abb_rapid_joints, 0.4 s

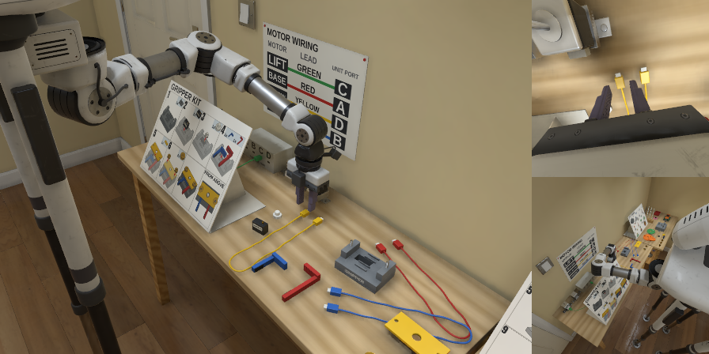R joints -20 92 112 99 91 69 98, 690 -224 43, 0 1 -100, 6 -100 -1, 33. Torso joints 680. Base. Camera 10 -909 766, 52 65 -55, 78 -62 0
MoveAbsJ [-20.4,92.1,111.7,99.1,91.5,68.6,97.8], vmax, fine, tool0;
g_MoveTo 32.8;
Set_torso [680.3];
Set_base [0.0,0.0,0.0];

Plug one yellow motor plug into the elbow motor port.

MoveAbsJ [-20.4,91.7,112.2,99.1,92.0,68.1,97.7], vmax, fine, tool0;
